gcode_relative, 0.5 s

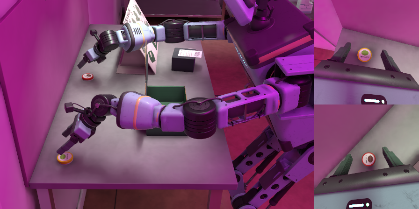R 770 -368 87, 53 -47 -71, -66 -75 0, 85. L 806 222 81, 71 -3 -70, -5 -100 -1, 85. Base. Camera 583 1260 888, -7 -84 -54, -100 8 2

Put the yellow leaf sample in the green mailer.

T2 G91 G1 X4.4 Y-1.8 Z-54.1 A0.0 B0.0 C0.0 S67.1
